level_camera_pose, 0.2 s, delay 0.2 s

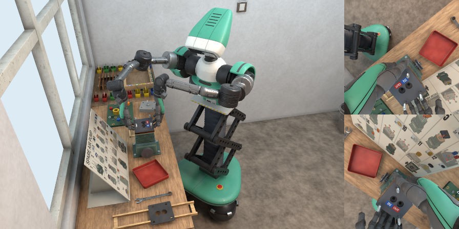R -204 842 1210, 77 62 15, -60 79 -12, 5, tips 69 88 86, 28 104 121, 6 111 128, -18 104 123, -41 93 105. L -158 841 1215, -78 61 -15, -60 -79 -10, 4, tips 69 -88 87, 29 -104 122, 6 -110 128, -18 -103 123, -42 -93 104. Base. Camera 1057, -2 56 83, 100 4 0
R449710553577562515440579488005t500500500i500500500m500500500r500500500l500500500 L460710554422561485440421490004t500500500i500500500m500500500r500500500l500500500 B500500500

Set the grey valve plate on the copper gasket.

R448707552580558516443581489005t501500501i500495502m500506498r502493502l500499500 L463706554421559484442419490008t499501500i500498498m499493498r502512502l500500501
